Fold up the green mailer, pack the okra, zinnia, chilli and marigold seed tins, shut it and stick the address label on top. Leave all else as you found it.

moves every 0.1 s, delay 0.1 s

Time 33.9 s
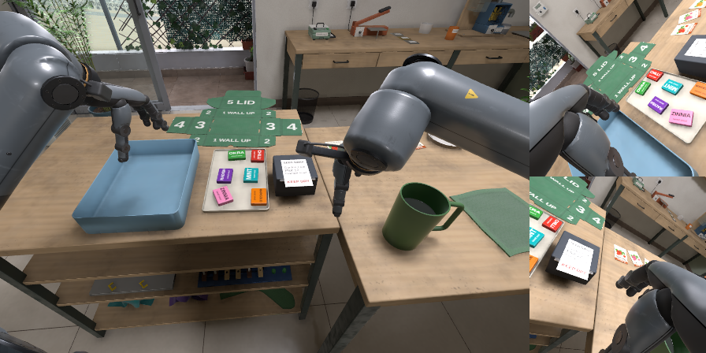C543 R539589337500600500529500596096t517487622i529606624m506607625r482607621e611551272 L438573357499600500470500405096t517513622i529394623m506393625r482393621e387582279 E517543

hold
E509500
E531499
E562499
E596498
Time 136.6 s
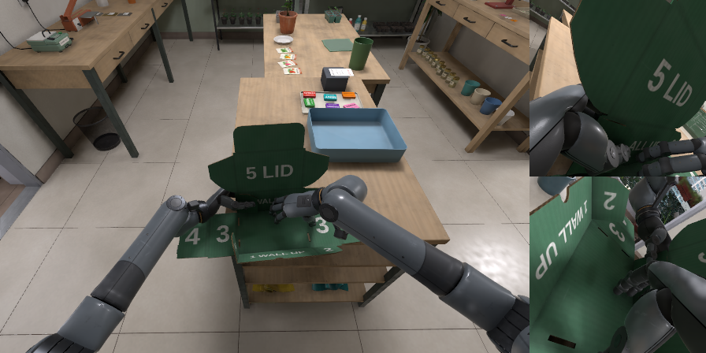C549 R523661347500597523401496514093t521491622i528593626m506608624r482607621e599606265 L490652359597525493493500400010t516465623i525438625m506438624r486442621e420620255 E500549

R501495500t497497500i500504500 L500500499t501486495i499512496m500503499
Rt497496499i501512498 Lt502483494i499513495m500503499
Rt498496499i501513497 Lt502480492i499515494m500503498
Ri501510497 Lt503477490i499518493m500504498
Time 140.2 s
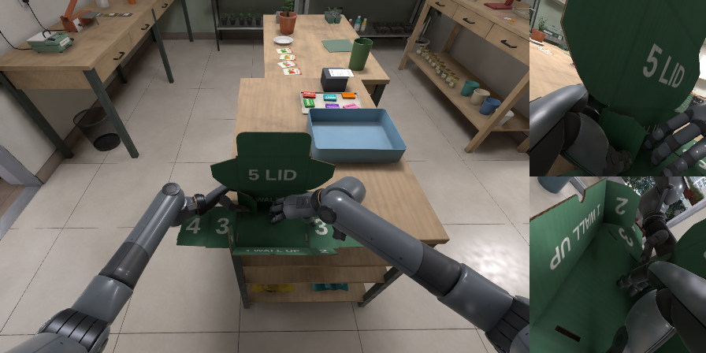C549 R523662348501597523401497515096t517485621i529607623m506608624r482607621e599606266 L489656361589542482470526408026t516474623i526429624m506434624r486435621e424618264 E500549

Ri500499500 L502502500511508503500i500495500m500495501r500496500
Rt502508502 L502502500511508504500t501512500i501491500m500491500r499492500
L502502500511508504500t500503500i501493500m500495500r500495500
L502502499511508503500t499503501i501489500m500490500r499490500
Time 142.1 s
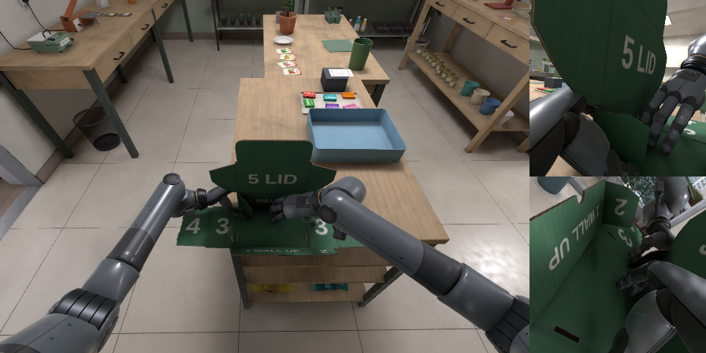C549 R522662348500597523401497515096t516486621i529604624m506608624r482607621e599606266 L490657359580556479449546427056t517489624i527417625m506417625r484417621e426616271 E500549

L501507501
Ri499487503 L501510502t498501500
Rt502507502 L501513501
L502515501t495503500
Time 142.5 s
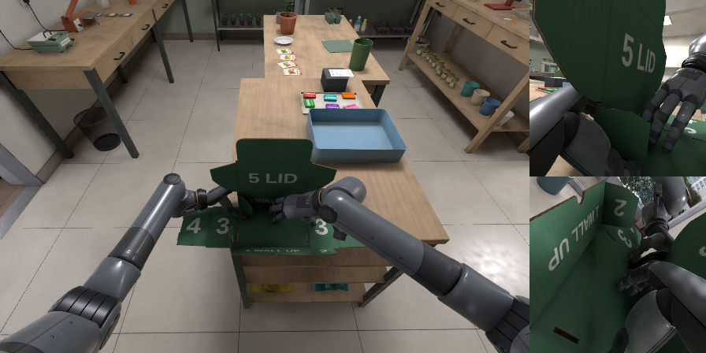C549 R523662348500597523401496515096t516486621i529602624m506608624r482607621e599606266 L489658360580555479449546427053t522487624i527417625m506417625r484417621e427615273 E500549

Rt502506501i499489502 L503517501t492504500
R502503500t502508502i499486503m500496500r500497500 L504517500t490506500
R503487500 L505515500501500500500t489508500
R503471501t502509503i499487503m500494500r501494500 Lt487511500
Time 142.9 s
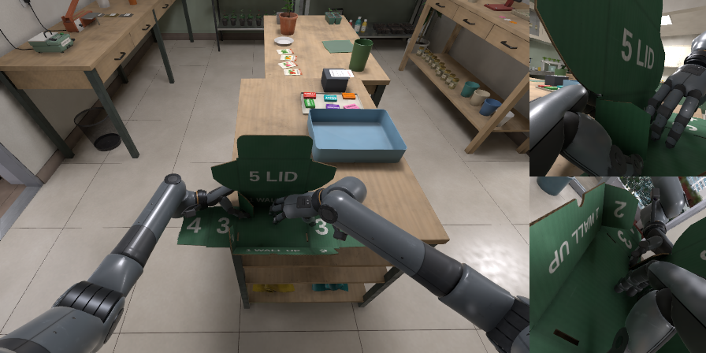C549 R523661347500597523401496515093t517491622i528595626m506606624r482606621e599606266 L489660361581555478449546427049t527482623i527417625m506417625r484417621e428615275 E500549

R500460502t500502502i500503500 Lt485513500
R499467501t499499501i501510498 Lt482514500
R500484502i501512497 Lt481515500
Lt479516499
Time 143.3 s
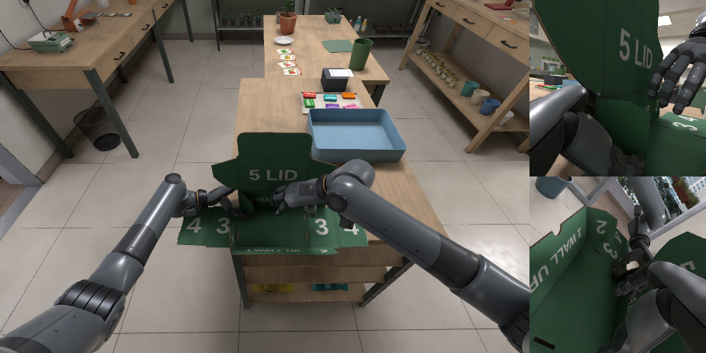C549 R523647347500597523401496515087t518494624i528594627m506601624r483601621e603603267 L489660361581555478449546427050t527484623i527418625m506417625r484417621e428614275 E500549

Rt499499500 L503513497t478517499
Ri501506498 Lt477517498
R500501502 Lt477518498
Rm500498500r500498500 L502515498t477519497i500500499
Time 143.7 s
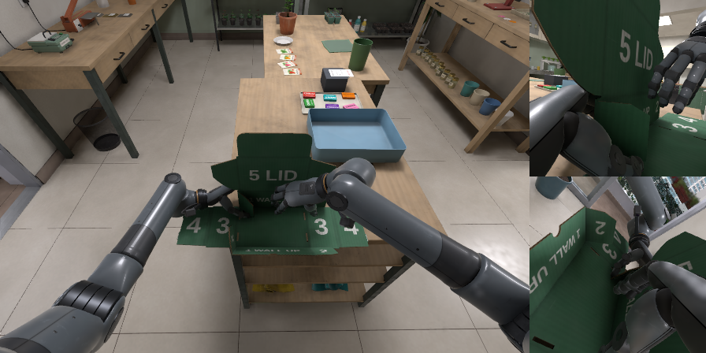C549 R523647347500597523401496515090t517492624i528596626m506601624r483601621e603602268 L489659361581555478449546427051t525485624i527418625m506417625r484417621e428615275 E500549

R505496500498507505500t500502501 Lt477520497
R511490496495517512500t500507502i500501500m500497501r500497500 Lt477521496
R516487492494522516500t500503500i500502498m500498500 Lt477521496
R518487491494523517500i500501498m500497500r500497500 L502515498502500501500t476522496i500500501
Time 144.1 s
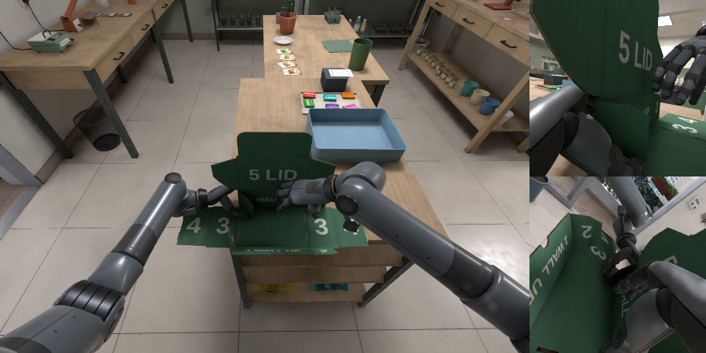C549 R525643345492598519406486530085t517496624i528597626m506599625r483599621e604603263 L489659361581555478449545427053t524486624i527417624m506417625r484417621e428614275 E500549

R518487491493523517500t500500499 Lt486510499i500501501
R518488491493523516500t500502499m500497500r500497500 Lt492503500i500504501m500502500r500505500
R519489491494523516500i500498499e495510455 Lt494492499i499509499m500504499r501506500
R520490490494522516500t500505501i500497501m500497500r500497500e490510453 L502513498t493487499i499513499m500506499
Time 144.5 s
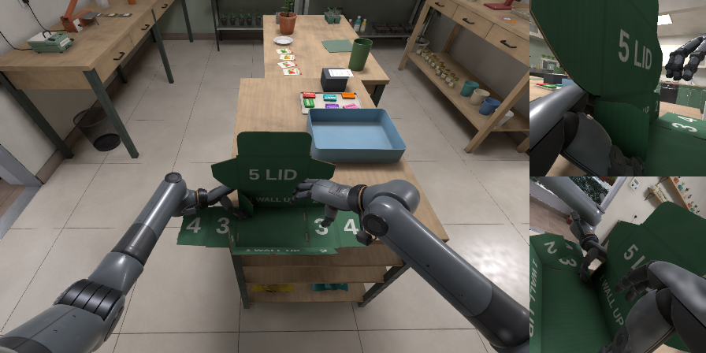C549 R533636339472594517431468565081t517499624i528597624m506595624r483595621e607607240 L489660361580555477448545427048t527483623i527418625m506419624r484420621e428614275 E500549

R520493486493522516500t500501500i500498500m500499500 Lt491494500i499509499m500503499
R519496482494522516500t500504500i500497500m500499500r500496500 Lt491498500i499510499m500506500r500505500
R513503475496515511500t500512500i499492500m500497500 Lt493504501m500506501r501509500
R507510469498506504500t500501500i500497500m500496500r500496500 Lt493506501i499506500
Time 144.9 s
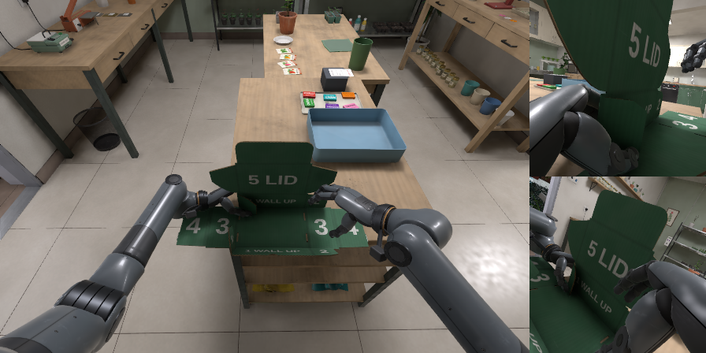C549 R540634331457588520461462584072t517504624i528592625m506593624r483592621e600609218 L490661360581555478449546427032t525474622i526425624m506425624r485425621e428615274 E500549

R503518466t500502500i500498500m500498500 Lt494507501i500504500m500502500
R501523466t500507500i500495500m500496500r501494500 L500508498t494507501
R501530478t500502499i500496500m500496500r500496500 Lt494508501m500499500
R501536493t500503500i499494500m500494500r500495500 Lt493508501i500502500
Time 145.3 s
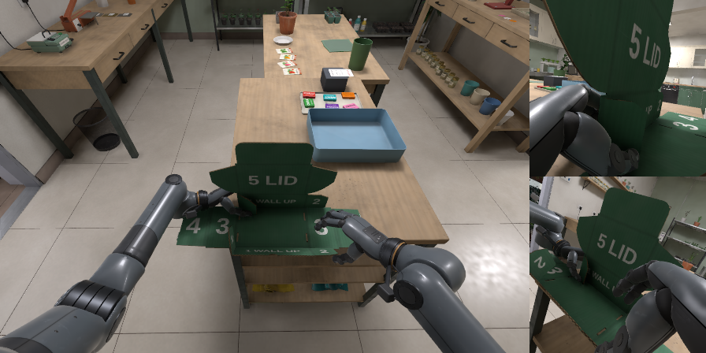C549 R541643317457588520462462584061t517510624i527587625m506589624r484586621e599604204 L490661361581555479449547428032t525475623i526426625m506427624r485427622e429615275 E500549

R502534509t500505500i499491500m500490500r501492500 Lt493509501
R502526519t500510500i499488500m500488500r501489500
R501513528t500502500i500499500m500499500r500495500
R500500534t500512498i500494499m500497499r500496500e496516529
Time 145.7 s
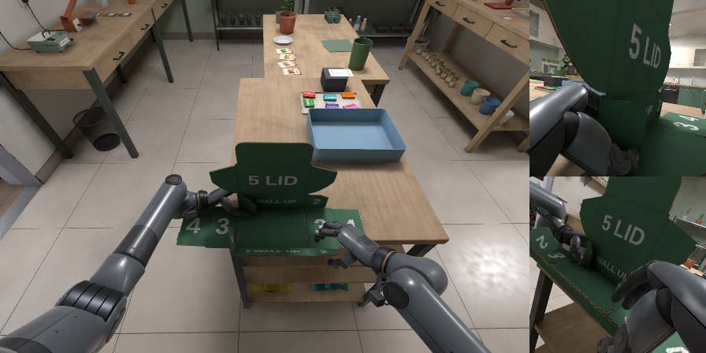C549 R541654322457588519462463585046t517515624i526577625m506578625r485578621e599606208 L490660361581555479449547428033t525476622i526426625m506427624r485428622e428615274 E500549

R498492536t500498500i500497500m500497500r500498500
R495491536t500507499i500494499m500496500r500495500
R485494530t501517497i499490499m500495500 Lm500499500
R475498521t502530492i499486496m500493498 Lt493509501
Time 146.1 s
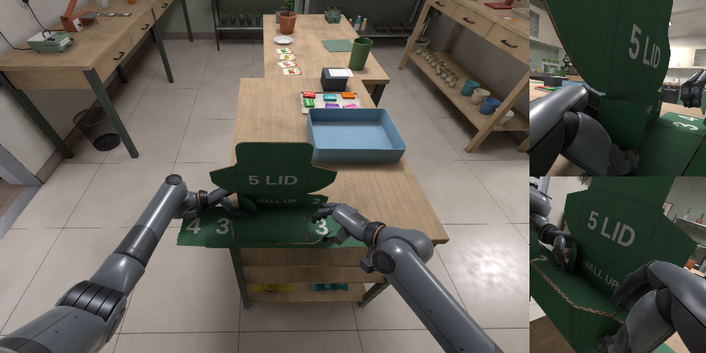C549 R540651337457588519462463585042t517517623i526573624m506576624r485574621e598612222 L490660361581555479449547428033t525476622i526426625m506427624r485428622e428615274 E500549

R466501509t502523494i499490497m500495498 Li500501500
R463504497t499489503i501507502m500500501r500502500
R465509487t499476506m500503502
R469514483t498474506i501509503m500501502r500500501
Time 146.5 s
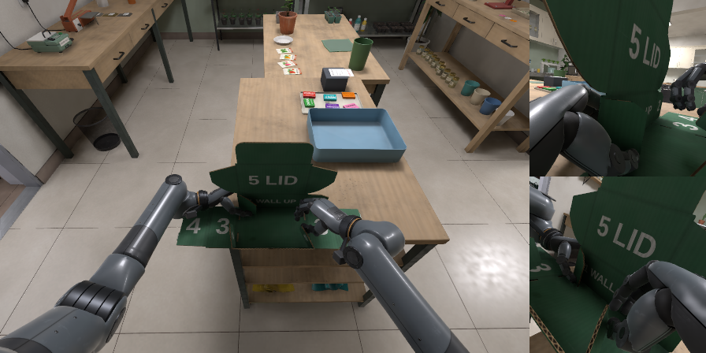C549 R524653337457588520462463585028t517527623i526570624m506573624r485574621e586620225 L490660360581555479449547428033t525476622i526426625m506426625r485428622e429615274 E500549

R485506493t500479501i501506500m500503500r500502500
R505494508t500490500i500500499m500499500r500499500
R519486518t501489499i500505500m500505500r500504500
R524486519t500495499i500503500m500503500r500503500
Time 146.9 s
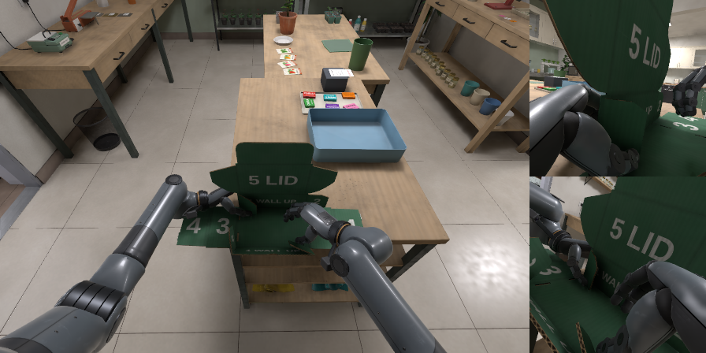C549 R523652338457588520462462585047t516510624i526574624m506574625r485574621e583621225 L490660361581555479449547428033t525476622i526426625m506426625r485428622e429615274 E500549

R530489518i501506500m500506500r499506500e520492513
R537493516t500502500i501506500m500506500r499507500
R542495514t500504500
R544496513t500504500
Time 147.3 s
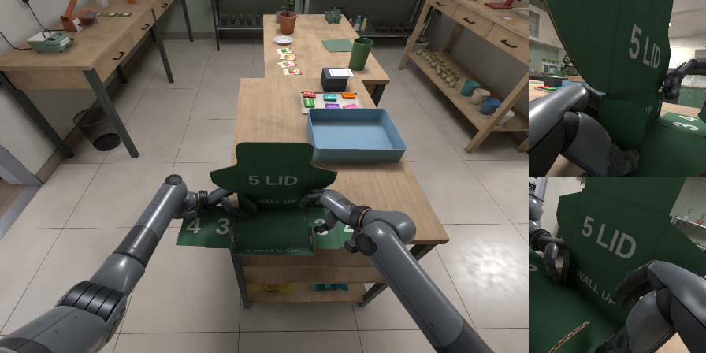C549 R536648344457588520462463585058t517507624i527581625m506581625r484581621e592617230 L490660360581555479449547428033t525476622i526425625m506426625r485428622e429615274 E500549

R531497509t500503500m500502500
R512499504
hold
R499500501
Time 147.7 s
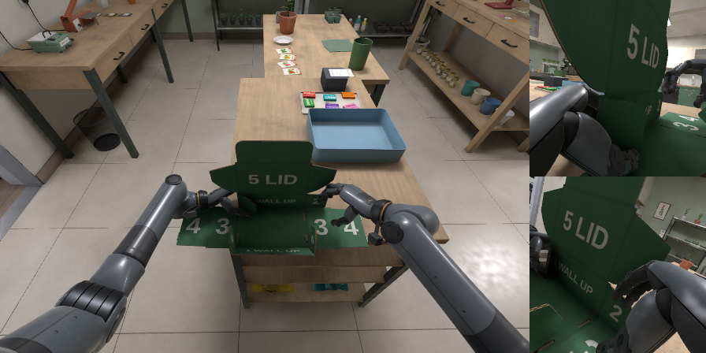C549 R547647347457588520462462584056t517510624i527582625m506583625r484583621e601611233 L490660361581555479449547428034t525476622i526425625m506426625r485428622e428615274 E500549

hold
hold
R499501502
R499502502
Rm500501500
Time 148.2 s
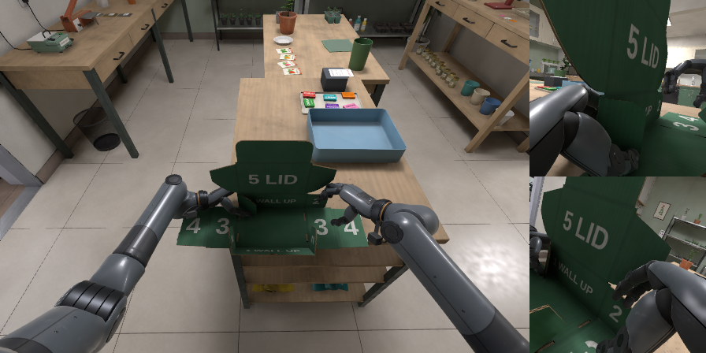C549 R546647347457588520462462585056t517510624i527582625m506583625r484583621e601611233 L490660361581555479449547428034t525476622i526425625m506426625r485428622e428615274 E500549

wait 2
L499506498t496506501i500501500r500502500
L499504498t499501500i500501500r500501500
L499501498t500501500i500499500m500499500r500499500
L499499498
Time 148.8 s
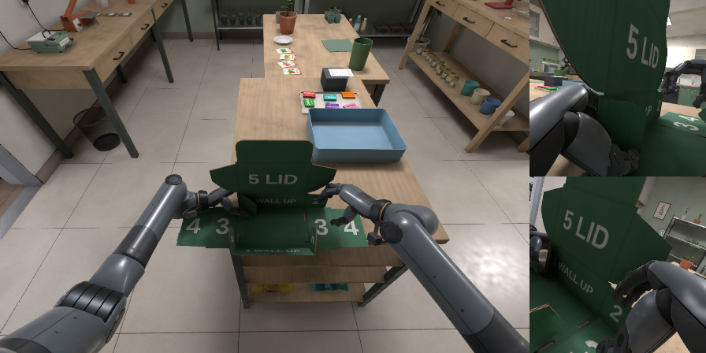C549 R546647347457588520462463585056t517510624i527582625m506583625r484583621e601612232 L490660360581555479449546427034t525476622i526425625m506426625r485427622e428615273 E500549

L500498499t500501500i500499500m500499500r500499500
Lt500502500i500498500m500498500r500498500
L500502500t498508501i501493500m500493500r499492500
L500505500t494512501i501492500m500492500r499490499
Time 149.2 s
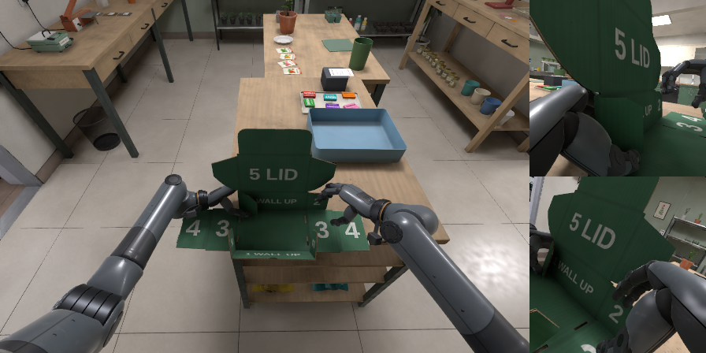C549 R546647347457588520462463585056t517510624i527582625m506584625r484583621e601611232 L490660360580556479449546428037t525477622i526423625m506424625r485426622e428615272 E500549

L500506499t492515501m500494500
L500509499t490517501i500498500
R500501501 Lt489519501i500501500r500499500
Lt487521500
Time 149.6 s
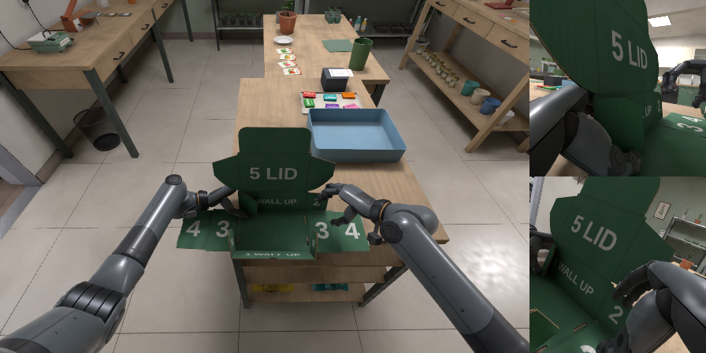C549 R546647347457588520462463585056t517510624i527582625m506584625r484583621e601612233 L490660361581555478449546428047t526480623i527416625m506417625r484417621e429615275 E500549

Lt486523499
Lt485524499
Lt483526498
Lt482526498
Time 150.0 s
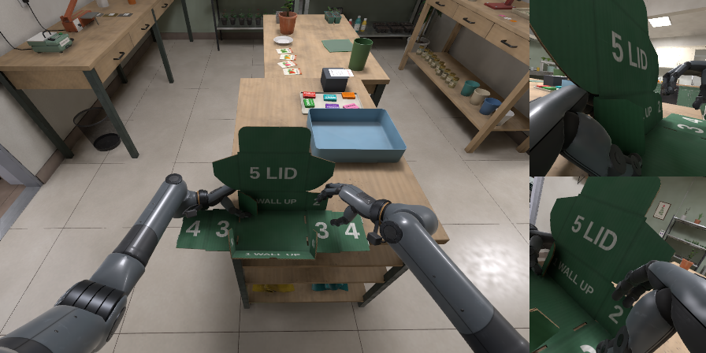C549 R546647348457588520462463585056t517510624i527582625m506584625r484583621e601612233 L490660361581555478449546427048t525482623i527417625m506417625r484417621e428615275 E500549

Lt481527497
Re507495502 Lt479528496
Re514489504 Lt478528495
Re516487505 Lt476528495
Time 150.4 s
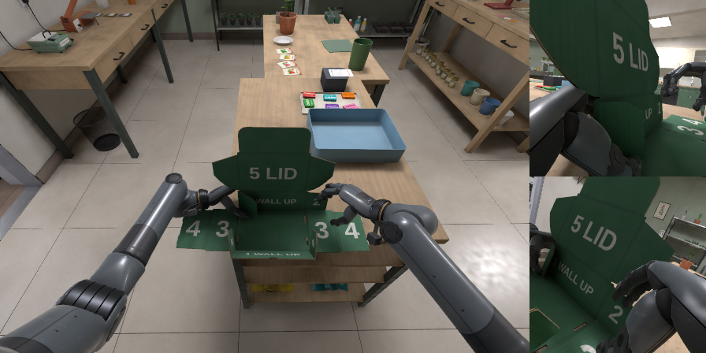C549 R546647348457588520462463585056t517510624i527582625m506584625r484583621e602611234 L490659361581554478449546427050t523484623i527417625m506417625r484417621e428614275 E500549

Lt476527494
L497515497
Lt478525493
Lt478523494
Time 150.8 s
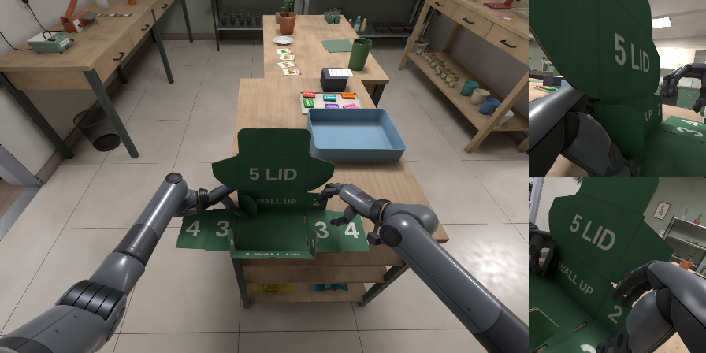C549 R546647348457588520462462584056t517510624i527582625m506584625r484583621e606607235 L490659361581554478449546427051t521485624i527417625m506417625r484417621e428615275 E500549

Lt479521495
Lt479519496
R502500506498502502500 Lt480516496
R513497521491508510500 L496512498506500501500t480515496
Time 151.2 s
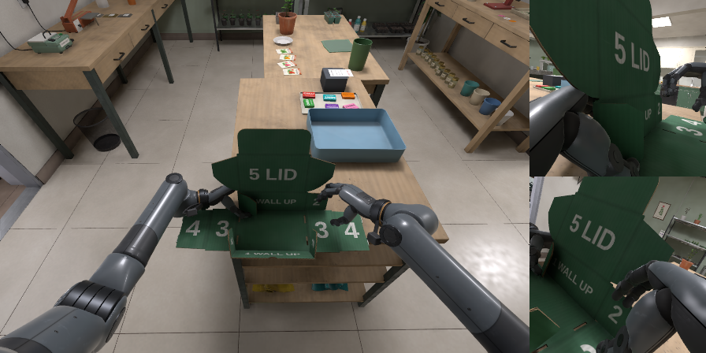C549 R546647348457588520462462584056t517510624i527582625m506584625r484583621e606607235 L490659361581554478449546427051t521485622i527417625m506417625r484417621e428615275 E500549

R523495535484514519500 L496510497510500501500
R526495542481517522500 L496509498512499501500
R520498543482515521500 L496508498511499501500t481516497
R506505544489509515500 L496509499508500501500
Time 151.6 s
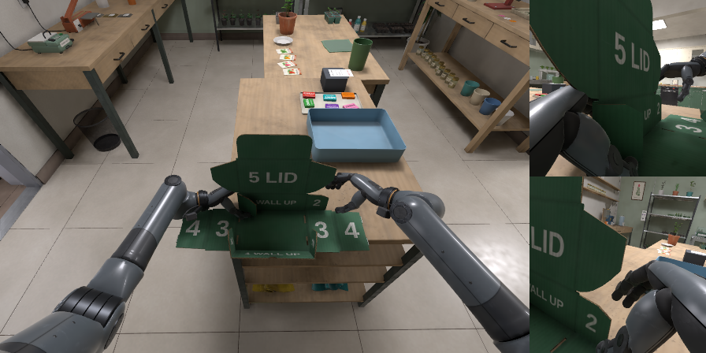C549 R554644359441579512485474595056t517510624i527582625m506584625r484583621e604608244 L490658360581556483449552431050t520484621i527417625m506417625r484417621e428616272 E500549

R490512542496503509500
R475516527498501506500m500499500
R469515512499500505500
R479510503
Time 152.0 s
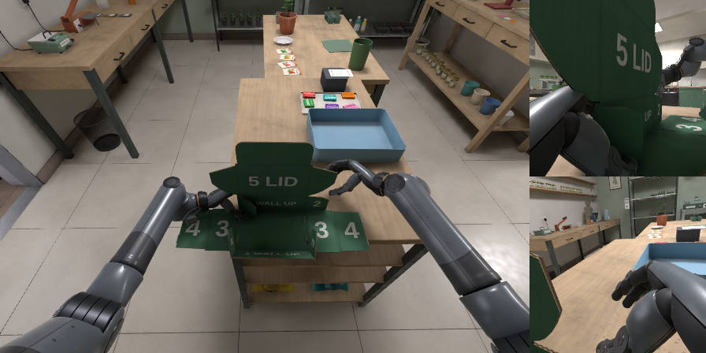C549 R551647374428569509497483599056t517510624i527582625m506584625r484583621e597610258 L490658359581557486449556434050t519483621i527417625m506417625r484417621e428617271 E500549

hold
hold
hold
R499502502
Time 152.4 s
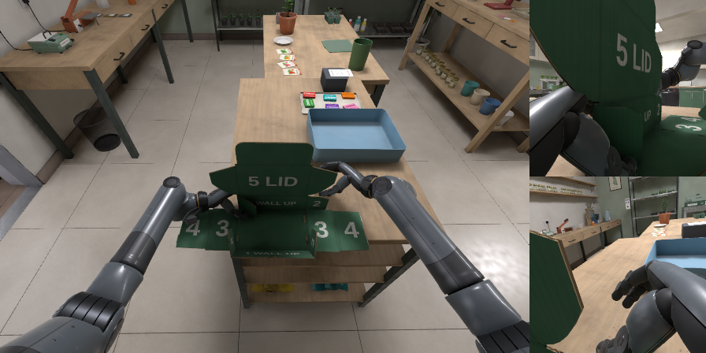C549 R546649374426567509497483598056t517510624i527582625m506583625r484583621e595612259 L490658359581557486449556434050t519483620i527417625m506417625r484417621e428617271 E500549

hold
R499503503
hold
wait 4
R498503493498500504500
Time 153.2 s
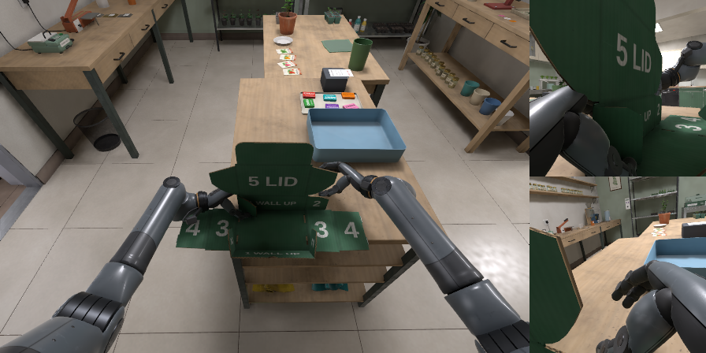C549 R546650375426567509497483598056t517510624i527582625m506583625r484583621e595612259 L490658359581557486449556434050t519483620i527417625m506417625r484417621e428617271 E500549

R498505483497500509500
R498506479497499510500
R497505480497499510500
R494505484497499510500
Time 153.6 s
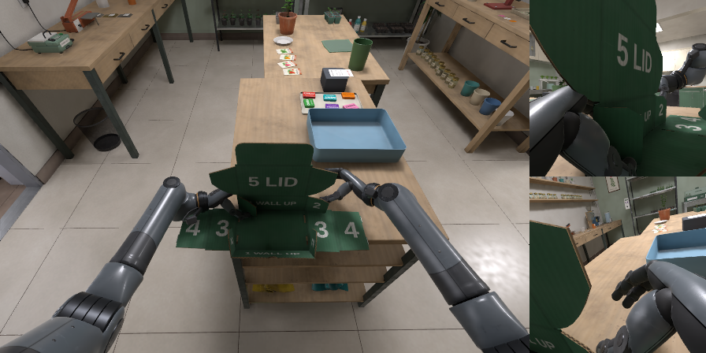C549 R545650368420560507498485599055t517511624i527582625m506583625r484583621e595613254 L490658359581557486449556434050t518483620i527417625m506417625r484417621e428617271 E500549

R491504487496498510500
R488505487496498510500
R485505488496498510500t501500500i500498500m500497500r500497500
R478506489494498512500t502503500m500499500
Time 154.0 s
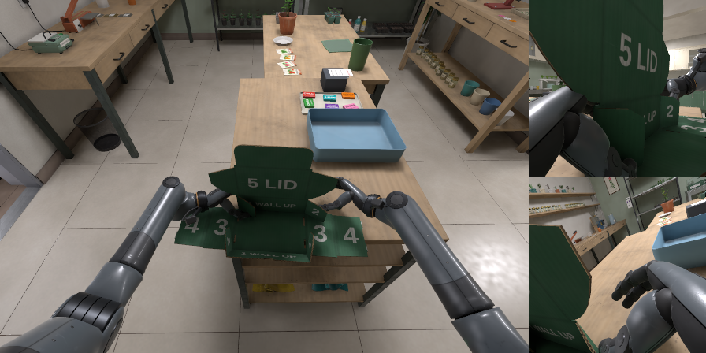C549 R541651360411546503498490599052t515514623i527582625m506583625r484583621e593616248 L490658359581557486449555434051t518485620i527417625m506417625r484417621e427617271 E500549

R473506492493497514500t502508499i500494499m500497499r500495500
R474505496494498511500t503516498i499489499m500494499
R478504500496498507500t503515497i499487499m500492499r500495500
R482503502497499505500t503516496i499486498m500490499
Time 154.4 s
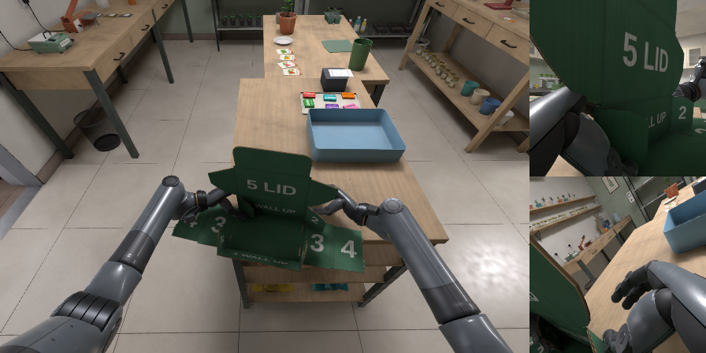C549 R534652357405532497496497600034t516527622i526576624m506579624r485579621e589618248 L489658359580558485448555434053t518487620i527417625m506417625r484417621e427616271 E500549

R485503504497499505500t501507498m500492499r501494500
R487503504t499482504i500504501m500498501
R489503505t498481506i500505502r500498500
R490503504m500500501r500496500
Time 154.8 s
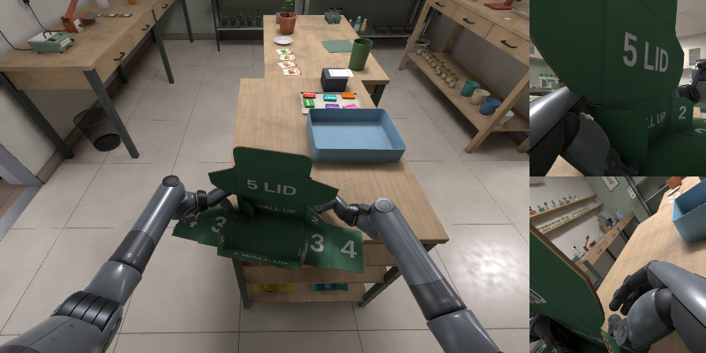C549 R528652358403526495495500600016t518536620i525567623m506570624r485572621e585619251 L490658359580558485448555434053t518487620i527417625m506417625r484417621e427616271 E500549

R490503504t500493502i500500501m500498500r500497500
R491503503t500499500m500499500r500495500
R492503502t501508498i500496499m500498499r501494500
R493503502t502517495i499490497m500495499
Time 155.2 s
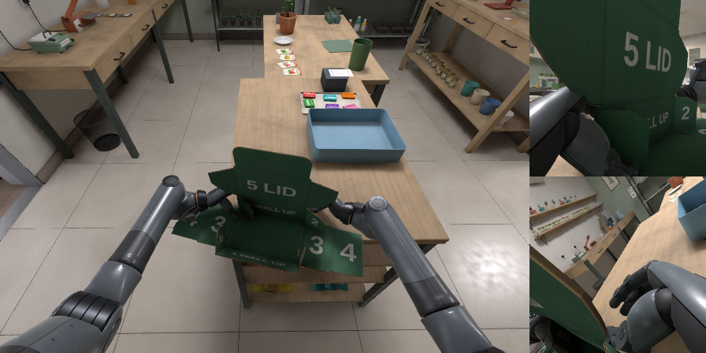C549 R525652359403525494494500600023t517529623i526569625m506569624r486568621e584620252 L490658359580558485448554434053t519487620i527417625m506417625r484417621e427616271 E500549

R494503502t503526490i499485495m500492497
R497502503t503525489i499486495m500492497
Rt502515494i499491498m500494499
Rt499481507i501508503m500504503
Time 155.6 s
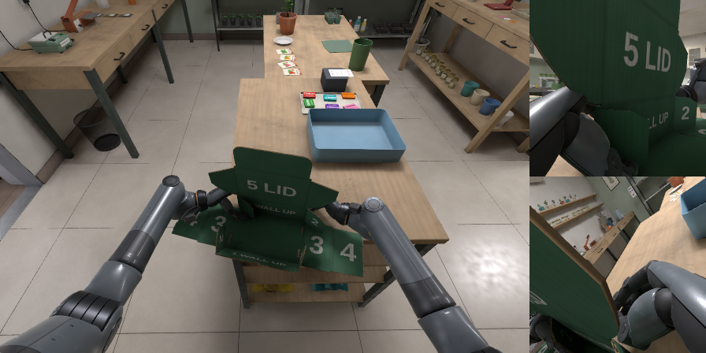C549 R523653358404526495494500600000t518549616i525558622m506562622r486564621e584620252 L490658360580558485448555434053t518487620i527417625m506417625r484417621e428616271 E500549

Ri500505503m500503504
Rt499481506m500503502
hold
hold
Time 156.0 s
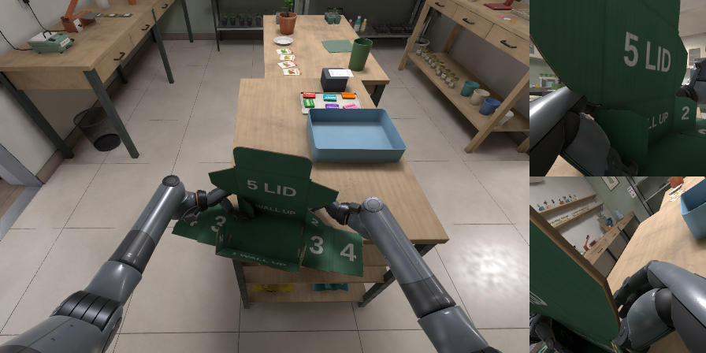C549 R523652359404526495495500600015t517533623i525564625m506564625r486564621e584620252 L490658360580558485448555434053t518487620i527417625m506417625r484417621e427616271 E500549

R501502503
Rt500498500
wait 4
Rt499498501
hold
hold
Rt500498500
hold
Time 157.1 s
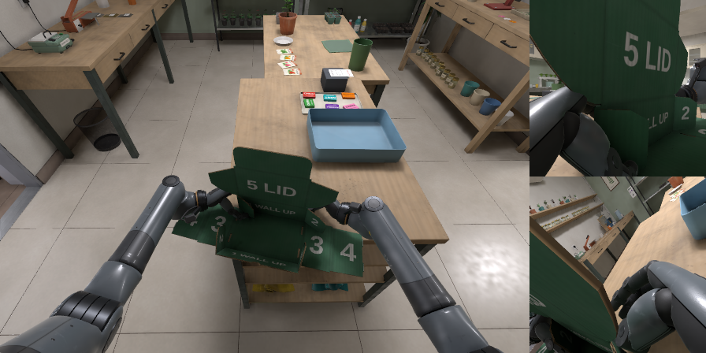C549 R523652359404526495495500600017t517530623i525564625m506564624r486564621e584620252 L490658360580558485448555434053t518487620i527417625m506417625r484417621e427616271 E500549

hold
hold
hold
hold
hold
hold
hold
Rt499497501
hold
hold
hold
hold
hold
Rt500498500
hold
hold
Rt499498500
hold
hold
hold
Rt500498500
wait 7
Rt499497500
hold
hold
R508502503500506498500t499494500i500503500m500503500r500503500
R517501503501512496500t499493500
R520500503502515496500t500491500i501506500m500506500r499506500
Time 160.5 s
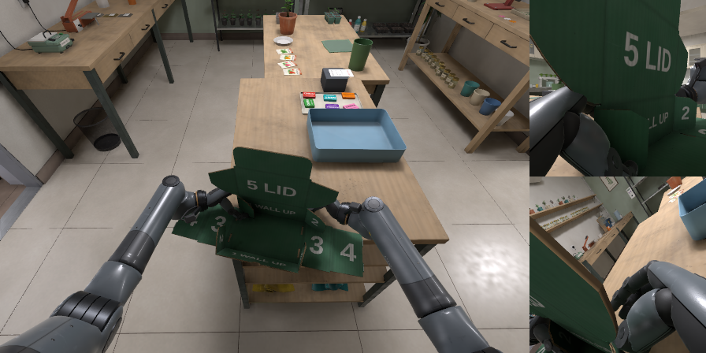C549 R525653359404528500500499600021t516527623i525565625m506565624r486565621e585620248 L490658359580558485448555434054t519487620i527417625m506417625r484417621e428616271 E500549

R520500504502515496500i500503500m500503500r500503500e508499479
R519501504501515496500t500491500i501506500m500506500r499506500
R519500503501514496500t500497500i500503500m500503500r500503500
R517500502501508495500t500497500i501506500m500506500r499506500
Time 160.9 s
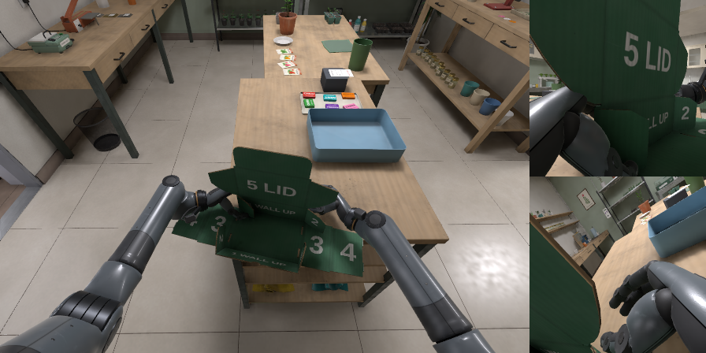C549 R533652360408533519519497598033t516520623i526569625m506570624r485570621e588620242 L490658360580558485448555434054t519487620i527417625m506417625r484417621e427616271 E500549

R515500501501501494500t501501500i500503500m500503500r500503500
R515501501501498493500t501497500i501506500m500506500r499506500
R515501500500497493500t500499500i500503500m500503500r500502500
R513502498500497493500t500495500i501506500m500506500r499506500
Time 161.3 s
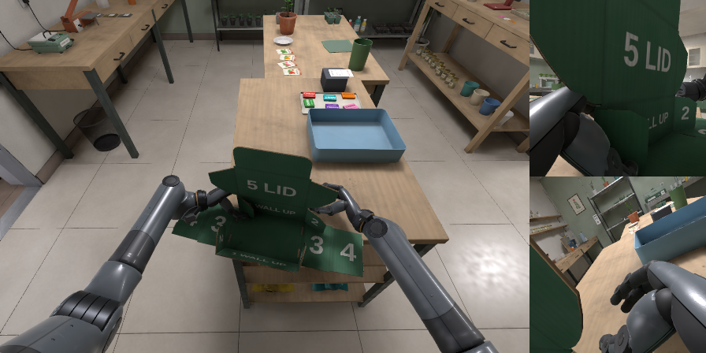C549 R541652360412541525524492597043t517517623i526576625m506576624r485577621e592618238 L490658360580558485448555434054t518487620i527417625m506417625r484417621e427616271 E500549

R512502497500497493500t500498500i500502500m500502500r500502500
R509502496500498495500t500495500i500505500m500505500r500505500
R507502495500500496500t500498500i500502500m500502500r500502500
R505503493500501497500t500495500i500504500m500504500r500504500
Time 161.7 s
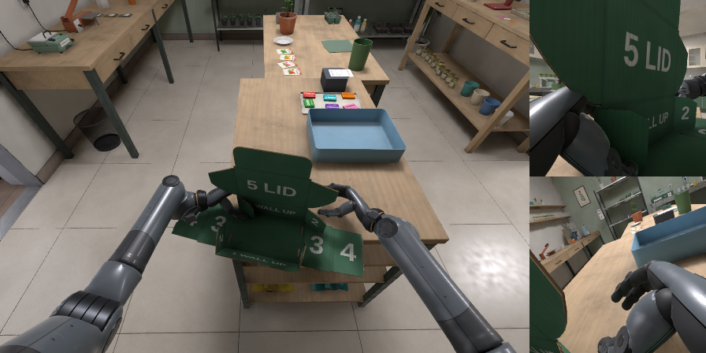C549 R545652358415548522520490598050t517514623i527580625m506580625r484580621e594616237 L490658360580558485448555434053t518487620i527417625m506417625r484417621e427616271 E500549

R503502492500500497500t500498500i500502500m500502500r500502500
R502503493500500497500t500496500i500504500m500504500r500504500
R501503493500500497500t500498500i500502500m500502500r500502500
R497503492500500499500t500496500i500503500m500503500r500503500
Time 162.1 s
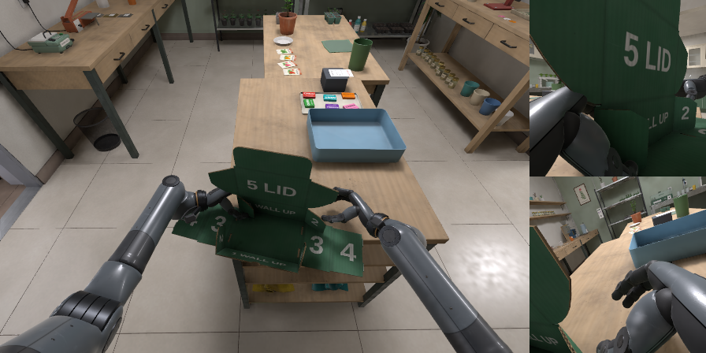C549 R547653353418553523520488597058t517509623i527584625m506584624r484584621e595615231 L490658360580558485448555434053t518487620i527417625m506417625r484417621e427616271 E500549

R493503492500500502500t500498500
R491503492499500503500t500497500i500503500m500503500r500503500
R488504492499499504500i500501500m500501500r500502500
R486505493499499505500t501492500i500502500m500502500r500502500
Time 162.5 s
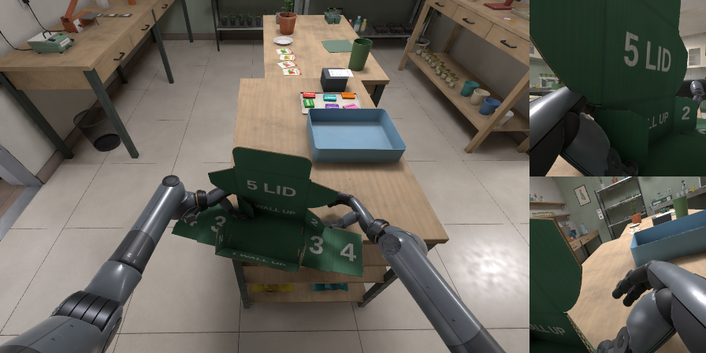C549 R545653349418552523520488597059t516511623i527586625m506587624r484587621e594615229 L489658360580558485448555434054t519487620i527417625m506417625r484417621e427616271 E500549

R485505495499499505500i500501500m500501500
R484505496498499505500t502488500i500502500m500502500r500501500
R484505497498499506500t502486500
R484504499499500506500t503486500
